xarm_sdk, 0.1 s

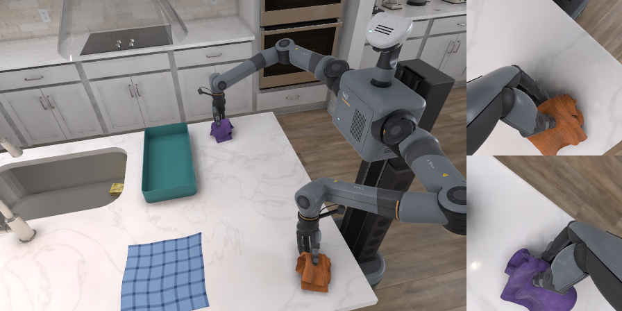R 578 -425 32, 5 76 -65, -4 -64 -76, 9, tips 16 24 125, 24 49 125, 6 51 125, -13 47 120. L 406 376 28, 13 76 -64, 11 63 77, 12, tips 17 -29 124, 24 -58 125, 6 -56 125, -13 -52 122. Base. Camera 714 810 899, -12 -74 -66, -98 20 -5
right.set_servo_cartesian([578.2, -424.7, 31.7, -130.2, -0.1, -3.7])
right.set_gripper_position(80)
right.move_thumb(15.9, 24.4, 124.7)
right.move_index(23.7, 49.3, 124.6)
right.move_middle(5.6, 50.7, 124.6)
right.move_ring(-12.6, 47.5, 120.1)
left.set_servo_cartesian([406.2, 375.9, 28.0, 129.8, -0.3, 170.1])
left.set_gripper_position(103)
left.move_thumb(16.6, -28.8, 124.4)
left.move_index(24.4, -57.6, 125.0)
left.move_middle(5.6, -56.4, 125.5)
left.move_ring(-13.0, -52.1, 122.4)
base.move(0.0, 0.0, 0.0)

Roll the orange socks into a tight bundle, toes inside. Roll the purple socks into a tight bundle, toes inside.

right.set_servo_cartesian([578.3, -424.7, 32.1, -130.1, -0.1, -3.7])
right.set_gripper_position(4)
right.move_thumb(18.9, 50.9, 116.3)
right.move_index(23.7, 45.9, 122.1)
right.move_middle(5.6, 53.7, 123.1)
right.move_ring(-13.1, 56.0, 121.1)
left.set_servo_cartesian([405.9, 375.7, 28.4, 129.7, -0.3, 170.1])
left.set_gripper_position(0)
left.move_thumb(19.5, -52.3, 115.4)
left.move_index(23.9, -50.1, 121.0)
left.move_middle(5.6, -54.9, 122.5)
left.move_ring(-13.5, -58.6, 122.4)
